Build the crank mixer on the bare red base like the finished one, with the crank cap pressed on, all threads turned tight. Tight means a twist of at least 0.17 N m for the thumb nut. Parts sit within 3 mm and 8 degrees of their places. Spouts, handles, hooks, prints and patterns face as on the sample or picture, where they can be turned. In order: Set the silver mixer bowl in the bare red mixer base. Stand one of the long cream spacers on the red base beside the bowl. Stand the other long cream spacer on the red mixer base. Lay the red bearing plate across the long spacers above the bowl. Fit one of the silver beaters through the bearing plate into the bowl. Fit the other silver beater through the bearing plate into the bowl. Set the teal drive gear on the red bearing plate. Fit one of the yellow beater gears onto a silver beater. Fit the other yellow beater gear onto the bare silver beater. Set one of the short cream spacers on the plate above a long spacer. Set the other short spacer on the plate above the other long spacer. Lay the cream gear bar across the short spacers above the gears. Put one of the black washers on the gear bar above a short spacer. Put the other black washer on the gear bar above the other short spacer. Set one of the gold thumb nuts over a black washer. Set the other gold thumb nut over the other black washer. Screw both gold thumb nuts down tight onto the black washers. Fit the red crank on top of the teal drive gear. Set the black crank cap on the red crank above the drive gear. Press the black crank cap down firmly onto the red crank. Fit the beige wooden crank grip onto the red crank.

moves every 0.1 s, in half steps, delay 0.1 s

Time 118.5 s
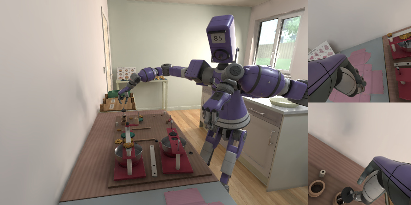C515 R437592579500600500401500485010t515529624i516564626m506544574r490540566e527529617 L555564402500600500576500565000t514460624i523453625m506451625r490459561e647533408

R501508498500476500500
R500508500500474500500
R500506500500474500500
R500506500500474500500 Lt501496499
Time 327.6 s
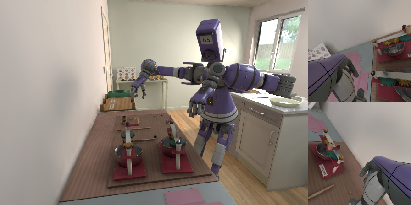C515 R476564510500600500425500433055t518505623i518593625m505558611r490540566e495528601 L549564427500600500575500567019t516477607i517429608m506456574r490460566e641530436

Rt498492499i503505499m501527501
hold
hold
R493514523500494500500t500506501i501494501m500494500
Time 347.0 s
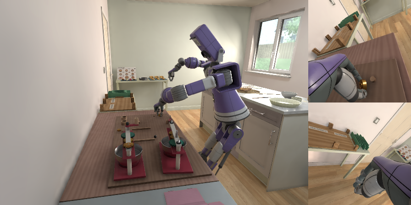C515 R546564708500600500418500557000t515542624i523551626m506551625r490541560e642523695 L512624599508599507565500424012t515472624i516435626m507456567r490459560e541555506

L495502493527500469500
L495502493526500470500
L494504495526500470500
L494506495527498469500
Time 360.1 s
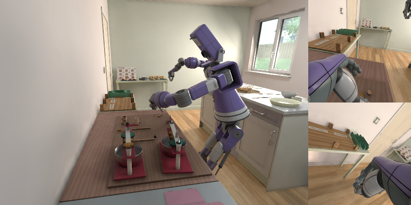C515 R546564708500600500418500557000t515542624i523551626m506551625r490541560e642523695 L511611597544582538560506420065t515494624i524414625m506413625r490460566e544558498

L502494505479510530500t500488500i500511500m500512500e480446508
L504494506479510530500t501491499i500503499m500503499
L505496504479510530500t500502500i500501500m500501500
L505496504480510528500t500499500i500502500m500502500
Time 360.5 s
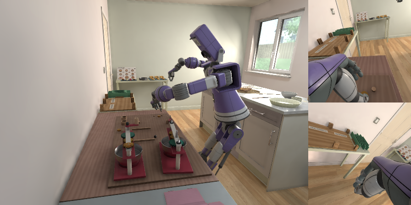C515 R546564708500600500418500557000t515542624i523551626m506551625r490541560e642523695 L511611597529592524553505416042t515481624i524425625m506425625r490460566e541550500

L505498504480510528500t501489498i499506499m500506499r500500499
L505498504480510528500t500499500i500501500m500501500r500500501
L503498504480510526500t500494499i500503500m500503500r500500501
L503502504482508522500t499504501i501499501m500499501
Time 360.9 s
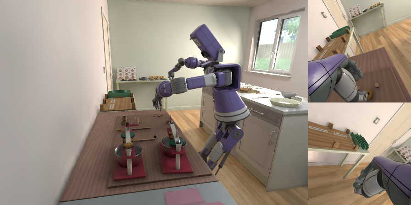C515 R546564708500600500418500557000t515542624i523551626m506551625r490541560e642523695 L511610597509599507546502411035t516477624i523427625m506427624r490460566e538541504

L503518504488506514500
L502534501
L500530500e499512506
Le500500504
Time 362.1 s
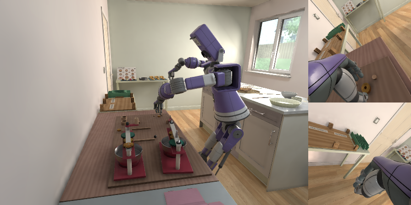C515 R546564708500600500418500557000t515542624i523551626m506551625r490541560e642523695 L511620597500600500542500409038t515479624i524427626m506427625r490460566e538544507

L500530500
L502526501
L502518501
hold
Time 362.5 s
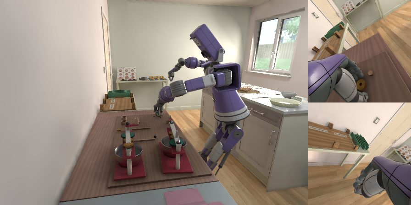C515 R546564708500600500418500557000t515542624i523551626m506551625r490541560e642523695 L511626597499600500543501409038t515480624i524427625m506427625r490460566e538549508

hold
Lt500497500i500503500m500503500
Lt500495500i500505500m500505500
Li500506500
Lt500494500i500506500m500505500
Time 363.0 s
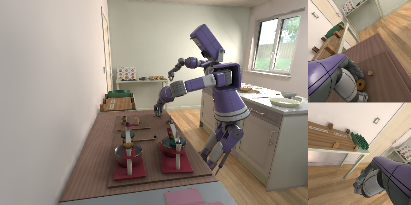C515 R546564708500600500418500557000t515542624i523551626m506551625r490541560e642523695 L511626597499600500543501410035t515480625i524430626m506430625r490460566e538549508

Li500506500m500505500
L500504500500500500500t501494500i500506500m500505500
Lt500492500i499507500m500505500
Li499507499m500505500
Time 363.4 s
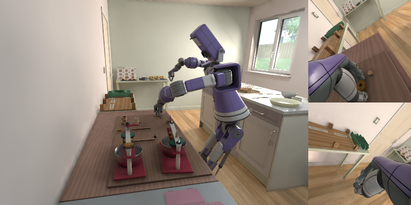C515 R546564708500600500418500557000t515542624i523551626m506551625r490541560e642523695 L511626597500600500543500410027t515478625i524437626m506436625r490460566e538549508

Lt500490499i500507499m500505500
Lt501489499i500506500m500505500
Lt501493499i500501500m500501500
Lt501487497i499502498m500502498r500500499
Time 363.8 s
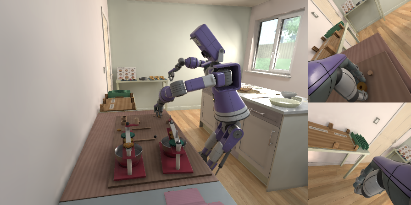C515 R546564708500600500418500557000t515542624i523551626m506551625r490541560e642523695 L511626597500600500543500410021t514477626i524443626m506441626r490460566e538549508

Lt502481495i499504497m500505497r500500497
Lt502477494i498507498m500507497
L499504502i498507498r500500497
Lt502480495r500500497
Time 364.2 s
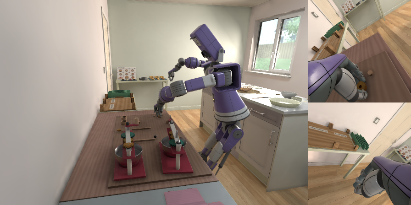C515 R546564708500600500418500557000t515542624i523551626m506551625r490541560e642523695 L511626597500600500543500410018t515474625i523442626m506440625r490460563e538549508

Li499508497m499508496r500500497
Lr500500497
hold
Lr500499497
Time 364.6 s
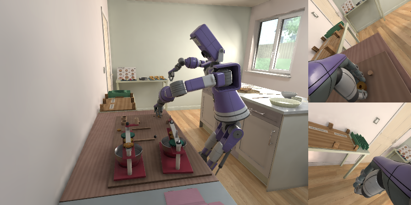C515 R546564708500600500418500557000t515542624i523551626m506551625r490541560e642523695 L511626597500600500543500410018t515475625i524443625m506441625r490460560e538549508

L499498502
L499492502
L499486502t501481495r500499498
L500484500t501486497i498505498m500506498
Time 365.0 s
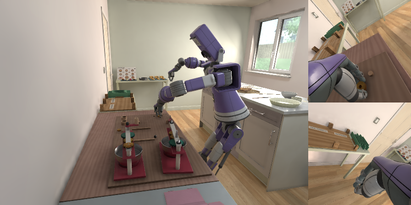C515 R546564708500600500418500557000t515542624i523551626m506551625r490541560e642523695 L511625597500600500543500409018t515474625i524443625m506440625r490459557e538549508

Lr500499499
Lr500499500
L500500500i499506498
hold
L500496496500498500500
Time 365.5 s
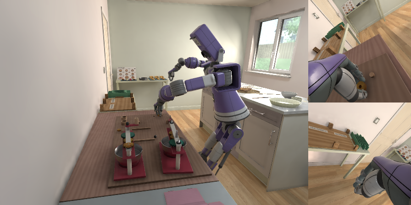C515 R546564708500600500418500557000t515542624i523551626m506551625r490541560e642523695 L511623597499600500543500410019t515474625i524442625m506440626r490457556e538548508

L494482479500490500500
L486466460500482500500e505476462
L480448437500474500500
L478434422500468500500
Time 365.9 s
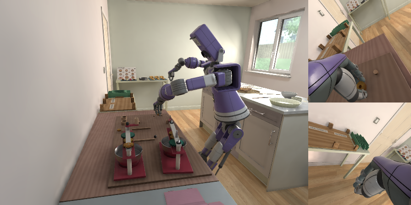C515 R546564708500600500418500557000t515542624i523551626m506551625r490541560e642523695 L509619592499600500550501414019t515474625i524442625m506440626r490457556e539546504

L476430417500464500500t500486497
L474428416500462500500t500485496i499507497m500507496
L476430417499464497500t501483495i499508497m500508496e528458438
L476430417499464497500t502482495m500509496e530456443
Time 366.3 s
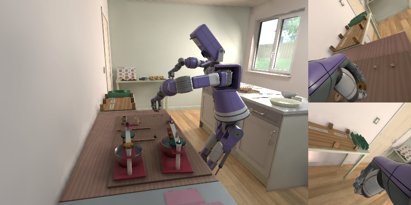C515 R546564708500600500418500557000t515542624i523551626m506551625r490541560e642523695 L504602572499600501573501431018t514474625i524443625m506440625r490457556e545536486

L476428417498464499500e533460447
L475428419500464500500e535464452
L475430419500464500500
L475432419498466499500
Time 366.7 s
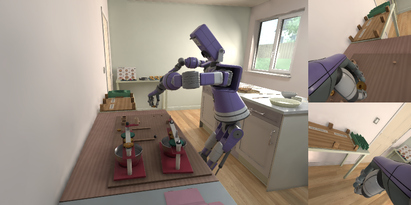C515 R546564708500600500418500557000t515542624i523551626m506551625r490541560e642523695 L499588556499600501588501452018t514474625i524443625m506440625r490457556e553529475

L475430414498464499500t502487497i498506498m500507497
L476428417498464499500t502486497
L476428417500464500500
L476430421500466500500t501485496i499507498e526474479
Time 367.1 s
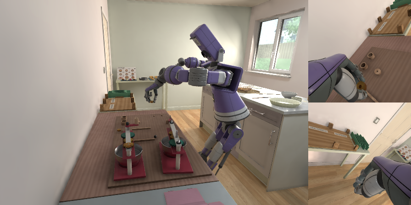C515 R546564708500600500418500557000t515542624i523551626m506551625r490541560e642523695 L494573538500600500597500476019t514474625i524442625m507440625r490457556e560524468

L479444434500472500500t501486497i499506498e520476486
L485460453498478499500
L492478476
hold
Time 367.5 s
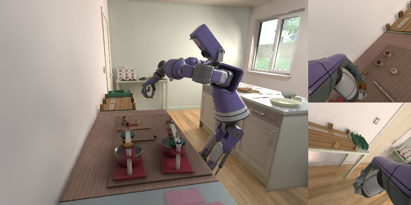C515 R546564708500600500418499557000t515542624i523551626m506551625r490541560e642523695 L491564528500600500600500491019t514474625i524443625m507440625r490457556e563521466

hold
hold
B501501504
B503505514
B505510528
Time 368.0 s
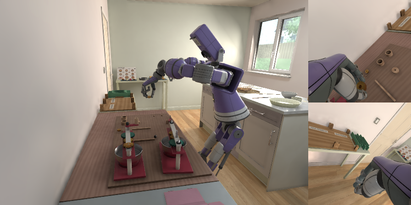C515 R544564707500600500417500556000t515542624i523551626m506551625r490541560e640523695 L492564526500600500600500493019t514474625i524443625m507440625r490457556e564520465

B508516544
B510521556
B512525568
B513527573
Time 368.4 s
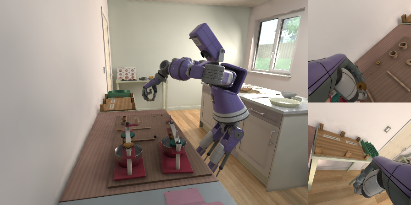C515 R524564689500600500411500545000t515542624i523551626m506551625r490541560e624523690 L495564502500600500600500505019t514474625i524443625m507440625r490457556e572521453

L501500498 B514528576
B514528577
Lt503486497 B512526572
B511524566
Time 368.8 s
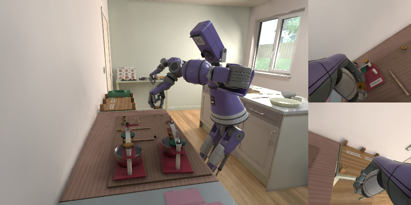C515 R492564647500600500403500522000t515542624i523551626m506551625r490541560e586523671 L508564459500600500596500529019t514474625i524442625m507440625r490457556e598521429

B510520555
B508515544
B505510529
B502504513
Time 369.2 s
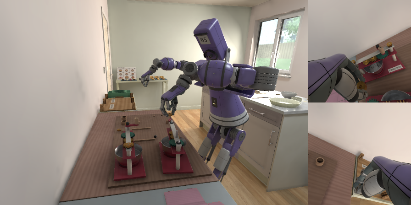C515 R480564623500600500401500510000t515542624i523551626m506551625r490541560e571523660 L520564439500600500591500541019t515474625i524442625m507440625r490457556e611521421

hold
hold
hold
Lt500486497
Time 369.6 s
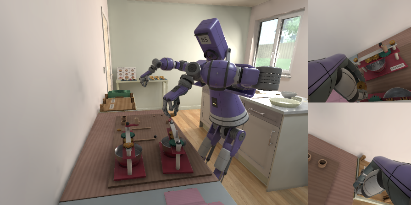C515 R479564622500600500400500509000t515542624i523551626m506551625r490541560e569523658 L521564438500600500591500542019t516474625i524442625m507440625r490457556e614521419

hold
hold
hold
R489512477500498500500
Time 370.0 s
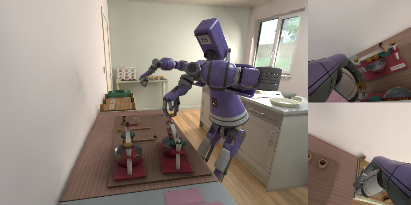C515 R479564622500600500400500509000t515542624i523551626m506551625r490541560e569523658 L521564438500600500591500542019t515474625i524442625m507440625r490457556e614521419

R477524451500496500500t500499499i501503500m500503500r500500501
R466536425500494500500t500488501i502513501m500514501r500499504
R459542411500492500500t500480500i501520500m500521501r500499505
R457546401500492500500t500482500m500518500r500499504
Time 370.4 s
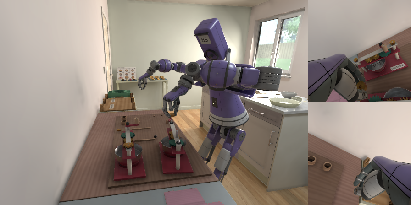C515 R473571608500600500400500505017t515531625i525562626m506564626r490540564e557528654 L521564437500600500591500542019t515474625i524442625m507440625r490457556e614521419

R458544404500492500500i499511499
R458544404500492500500r500500501
R456546403500492500500t500498500
R456546403499492502500
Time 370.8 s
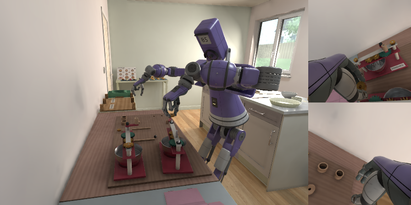C515 R464580588500600500400500499037t515521624i524573625m506573625r490540566e540539644 L521564437500600500591500542019t515474625i524442625m507440625r490457556e614521419

R458546404499492502500
R458544404500492500500e437538429
R458544404500494500500
R455544400499492502500
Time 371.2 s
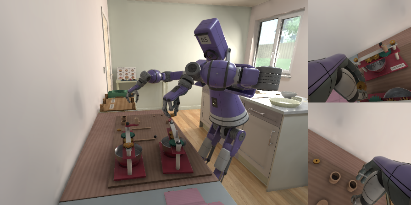C515 R457588571501600500400501494038t515520624i524573625m506573625r490540566e530545634 L521564438500600500591500542019t515474625i524442625m507440625r490457556e614521419

R456546403499492502500
R457544405499492502500
R458546404500492500500
R457544405499492502500
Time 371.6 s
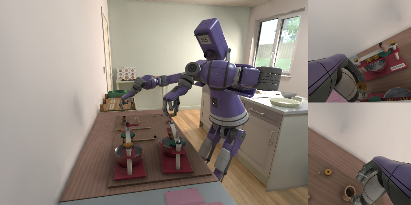C515 R447598548501600500401501488038t515520624i524573625m506573625r490540566e518554611 L521564437500600500591500542019t515474625i524442625m507440625r490457556e614521419

R458546404499492502500
R460548414501492503500
R465552422e488510407
R476552450499496502500
